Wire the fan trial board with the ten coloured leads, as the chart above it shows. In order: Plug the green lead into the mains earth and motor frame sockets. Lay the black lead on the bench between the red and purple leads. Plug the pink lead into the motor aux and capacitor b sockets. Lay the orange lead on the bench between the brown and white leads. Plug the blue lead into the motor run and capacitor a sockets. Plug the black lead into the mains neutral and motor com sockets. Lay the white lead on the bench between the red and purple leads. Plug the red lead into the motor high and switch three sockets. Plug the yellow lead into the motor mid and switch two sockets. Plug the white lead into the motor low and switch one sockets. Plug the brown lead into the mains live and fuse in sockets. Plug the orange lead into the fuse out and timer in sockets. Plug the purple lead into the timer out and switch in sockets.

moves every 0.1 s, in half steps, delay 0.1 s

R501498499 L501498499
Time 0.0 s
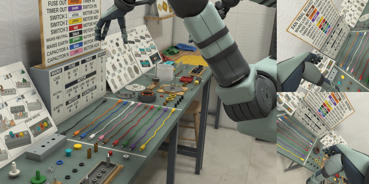C519 R567555585500600501419500559080t513490603i518589604m503590605r489590602e650515583 L484545517500600499581499441081t513510603i518411604m503411605r489410602e532508443

E509492
L503500497 E528474
E545458
E547456
hold
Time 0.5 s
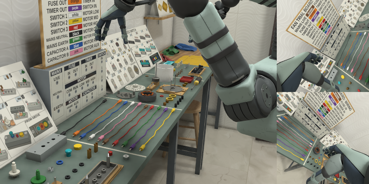C519 R567555585500600500419500559080t513490603i518589604m503590605r489590602e650515583 L484545517500600499581499441081t513510603i518411604m503411605r489410602e532508443

hold
hold
hold
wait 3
E499504
E496518
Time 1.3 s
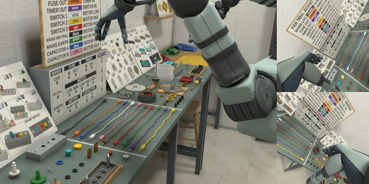C519 R567555585500600500419500559080t513490603i518589604m503590605r489590602e650515583 L484545517500600499581499441081t513510603i518411604m503411605r489410602e532508443

E492532
E491536
hold
hold
hold
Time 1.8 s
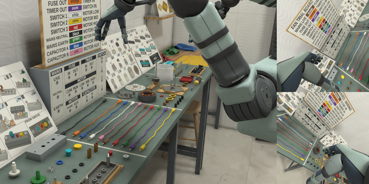C519 R567555585500600500419500559080t513490603i518589604m503590605r489590602e650515583 L484545517500600499581499441081t513510603i518411604m503411605r489410602e532508443

hold
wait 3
B501499501
B508493507
R502500499 B517484516
B527474524
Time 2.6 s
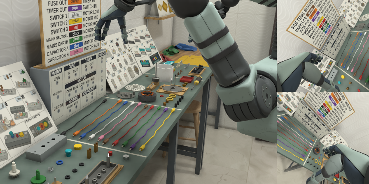C519 R566555586500600501419499558080t513490603i518589604m503590605r489590602e649515585 L484545516500600500581500442081t513510603i518411604m503411605r489410602e532508444

B536467531
B542462537
B546459540
B546459541
B544460539
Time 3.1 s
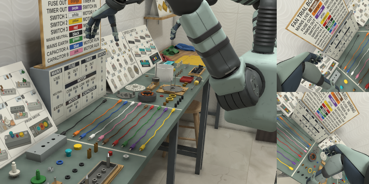C519 R548556606500600500412500548080t513490603i518589604m503590605r489590602e630515613 L474545527500600499588499452081t513510603i518411604m503411605r489410602e530508460

B539465535
B533470529
B524478522
B514486513
hold
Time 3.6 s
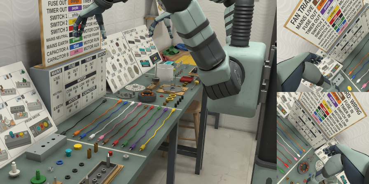C519 R526556622500600500407500537080t513490603i518589604m503590605r489590602e608515639 L463545535501600499593499463081t513510603i518411604m503411605r489410602e528508474

hold
hold
hold
hold
hold
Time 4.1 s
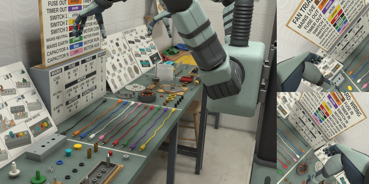C519 R526555621500600501407499536080t513490603i518589604m503590605r489590602e607515641 L463545534500600500593500464081t513510603i518411604m503411605r489410602e527508475

hold
hold
hold
L503498497
R500502500 L500502500
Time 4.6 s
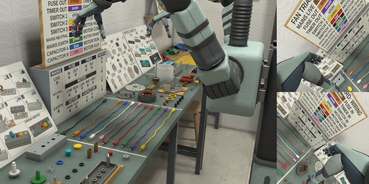C519 R526555622500600500407500536080t513490603i518589604m503590605r489590602e607515641 L463545534500600499593499463081t513510603i518411604m503411605r489410602e527508475

R500514500e497514499 L500514500e497516503
R502530499e497532499 L502532499e499532503
R504544499e498544501 L504544499e498544501
R503550497e497546503 L504548499e497546499
R501548497e497544503 L501548497e496546500
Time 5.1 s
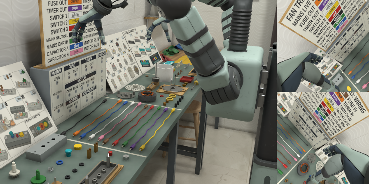C519 R526562622500600500407500536080t513490603i518589604m503590605r489590602e607521641 L463551535500600499593499463081t513510603i518411604m503411605r489410602e527514475

R502540499e497542499 L501542497e498542501
R502526499e499536496 L502528499e503536507
Le501520508
hold
hold
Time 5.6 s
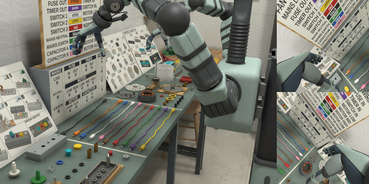C519 R525571622500600500407500536080t513490603i518589604m503590605r489590602e607531641 L463561535500600499593499464081t513510603i518411604m503411605r489410602e527524476

hold
R502502499
hold
Li499500500m500508500r500503501
Li497500500m500529494r500520500
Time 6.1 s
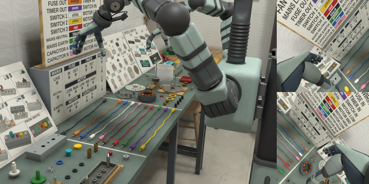C519 R526571622500600500407500536080t513490603i518589604m503590605r489590602e607531641 L463561535500600499593499464081t513510603i518411604m503411605r489410602e527524476

Li496500500m501547476r501549484
Li496500500m502542464r502551463
Lm502524467r502534457
hold
Lm500502493
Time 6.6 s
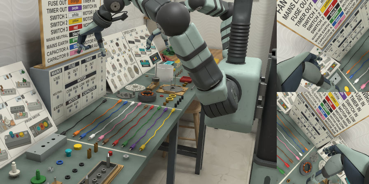C519 R526571622500600500407500536080t513490603i518589604m503590605r489590602e607531641 L463561535500600499593499463061t513510603i513412604m505461572r491465571e527524476

Lm500501495r500500495
Lr500500496
Ri499500500m500492500r500497501
Ri497500500m500471494r500480499 Lm500500499
Ri496500500m501453476r501451484
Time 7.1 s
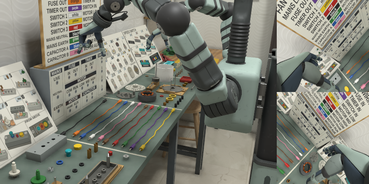C519 R526571622500600500407500536080t513490603i518589604m503588605r489590602e607531641 L463561535500600499593499463060t513511603i513412604m505464563r491467556e527524476

Ri496500500m502457464r502449462
Rm502476467r502466457
hold
Rm500498492
Rm500499495r500500495
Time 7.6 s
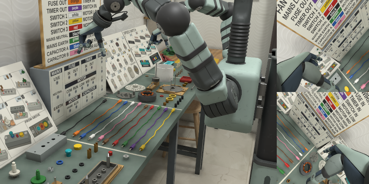C519 R526571622500600500407500536060t513489603i513588604m505537568r491533561e607531641 L463561535500600499593499463060t513511603i513412604m505464563r491467555e527524476

R503504497502500499500t500502501i500497501r500501497 L507504495498500501500t500498501i500503501
R503516490509500496500t500505501i500494501m500500498 L521520492491500504500t500494501i500506501
R504534483517500493500t500509501i500491501 L536542488484502508500t500491501i500509501
R506556476526500490500t500511501i500490500 L555566481475502512500t500489501i500510500
R507570469534500487500t500510501i500494499e457462450 L566586477468502512500t500491501i500506499
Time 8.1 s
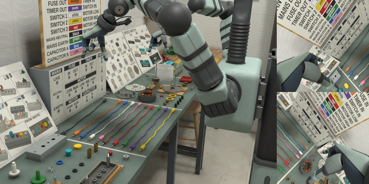C519 R526575621502600507407500536052t513493604i513580606m505536563r491534556e605529639 L466565533497600493593500463052t513507604i513420606m505464563r491467555e528524473

R507578469535500486500e446456433 L568594476466502513500t500494499
R506580472534500487500t500505499i500496499 L564598477469502514500t500495499i500504499e514484525
R507584474530500488500t500507499i500493500 L561602481470502512500t500493499i500507499e513480544
R508586476525500488500t500508500i500490500e416480410 L560606483472502511500t500490500i500510500e499488565
R507588480524500489500t500509500i500489500e413492407 L553608486476502509500t500490500i500511500e488496584
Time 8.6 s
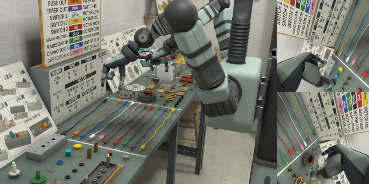C519 R527595614514592537407500537034t513506605i513570606m505536563r491534556e588520623 L483590526485592465592501461035t513494605i513430605m505464563r491467555e532521476

R506590483521500492500t500509500i500489500e405510410 L542610486479502508500t500490500i500511500e493500608
R505592485517500493500t500509500i500494500e406524408 L534614489483502507500t500491500i500505500
R505590490513500495500t500509500i500495500e412538416 L531610490485500506500t500492500i500505500e484532637
R505576492509500496500t500506499i501491498m500500499r500500499e423546440 L523592493491500504500t500495499i500507499m500500499e484542618
R504558494506500498500t500501500i500498500 L514568497494500502500t499500500i500501500m500499500e469550581
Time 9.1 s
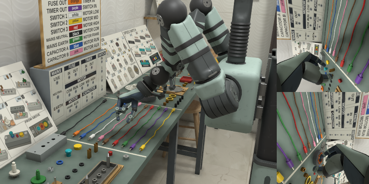C519 R528620611521582553407500537015t513519605i513558606m505536563r491534556e564524597 L493620522477582448592500460015t513480605i513442605m505464562r491467555e528523507

R503540497t499502500 L510544498t500499500i499500500e474540549
R503526497 L507528497t500489497i501510497m500500499r500499499e491524531
R504510499i499501500m500500501r500500501 L504512499t500499500i499500500m500501500
Lt500501500i500498500r500500501
Lm500500501r500500501
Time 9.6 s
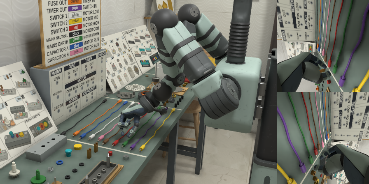C519 R529630610522581555407500537010t512523605i513555606m505536562r491534555e554531591 L495632521476581446591500460003t513473603i513450604m505463562r491466555e525531520

L502498499
hold
hold
Le490506495
hold
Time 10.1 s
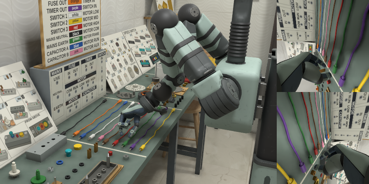C519 R529630610522581555407500537010t512523605i513555605m505536563r491534556e554531592 L495632521476581446592500460011t513477604i513444605m505463563r491466556e525531520

R502498499502500499500 L502498499e492506495
Le494504496
hold
hold
R503508501 L501506497498498501500
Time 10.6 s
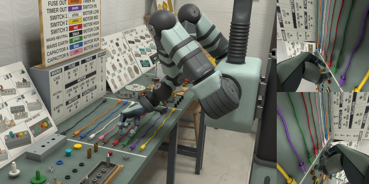C519 R529630610522580556407500537010t512523605i513555605m505536563r491534556e554531591 L495631521476581446592500460011t513477604i513444605m505463563r491466556e523532519

R500520504501498504500 L500516496499494503500e503514525
R500526504 L500522496e506516532
R501528504 L500524496500496500500e505518530
R501526502501500502500 L500524496
R502522499 L502522499
